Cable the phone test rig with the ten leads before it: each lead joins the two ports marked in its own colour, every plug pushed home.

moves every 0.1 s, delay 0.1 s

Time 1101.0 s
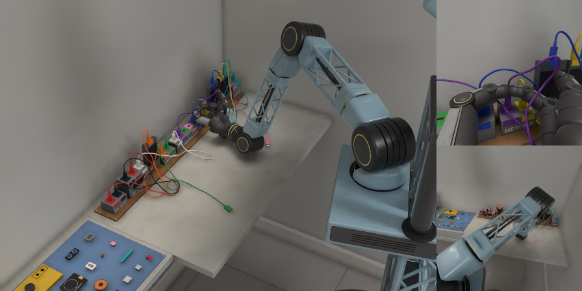C537 R479847759431491572572505570000t500489659i530595676m500507662r470598675e568744707

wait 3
R500501500500499499500
hold
R499501499501500498500
R499501499501500498500
hold
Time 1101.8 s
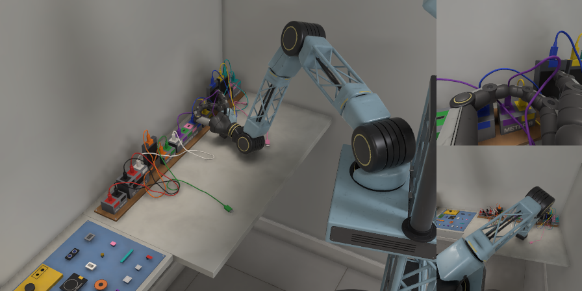C537 R479847759431492572572503570000t500489659i530595676m500507662r470597675e568743707

hold
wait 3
R500501499
R501501499
hold
hold
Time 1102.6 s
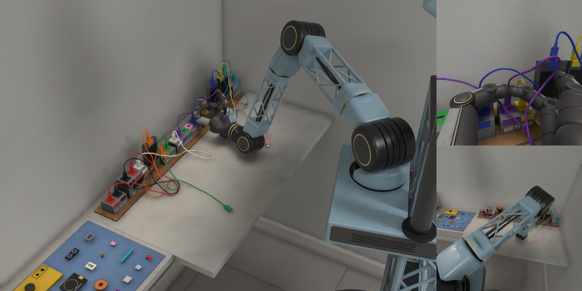C537 R479847759431492571572503570000t500489659i530595676m500507662r470597675e568743707

hold
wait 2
R501501499
R502502498
hold
hold
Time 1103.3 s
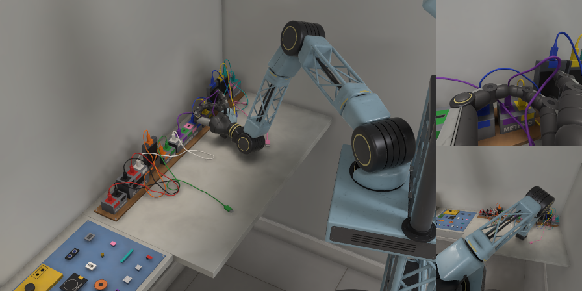C537 R479847758430492571571503570000t500489660i530595676m500507662r470596675e568743707

R501501499
hold
hold
R502501499
R503501498
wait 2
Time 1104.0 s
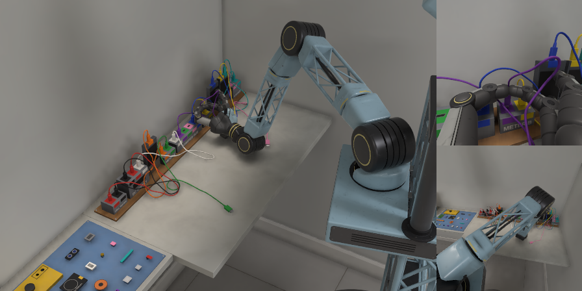C537 R479847758430492571571503570000t500489660i530595676m500507662r470595676e568743707

hold
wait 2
R501502499
R501503499499500498500
R501503498
R501503498500500498500
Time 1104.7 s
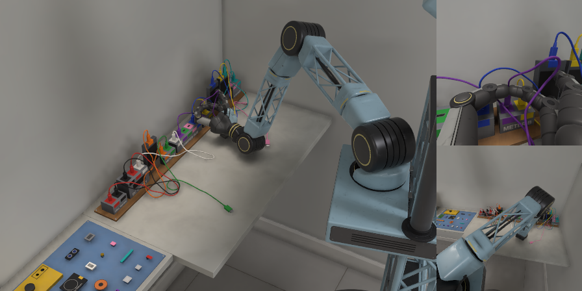C537 R479847758430492571571502570000t500489660i530595676m500507662r470595676e568743707

hold
hold
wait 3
R502503498500499498500
R502504498500498496500
R502504499500498495500
